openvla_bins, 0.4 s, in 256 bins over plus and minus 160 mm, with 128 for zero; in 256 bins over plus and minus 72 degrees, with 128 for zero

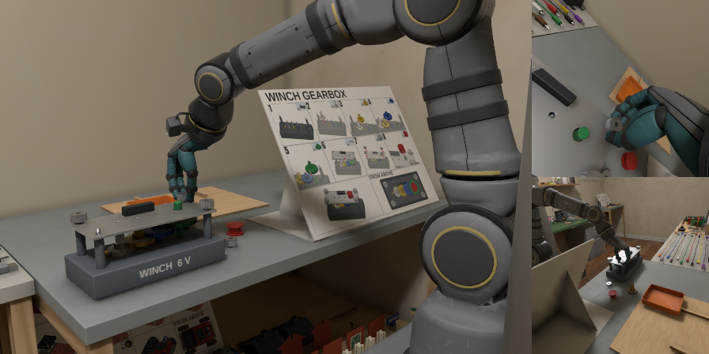R -135 29 802, 1 98 20, -60 -16 78, 16, tips 11 25 104, 20 54 105, 5 52 105. Base. Camera 290, -1 -98 -20

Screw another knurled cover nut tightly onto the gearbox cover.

128 128 128 128 128 128 83 127 121 129 129 134 129 128 134 129 128 128 128
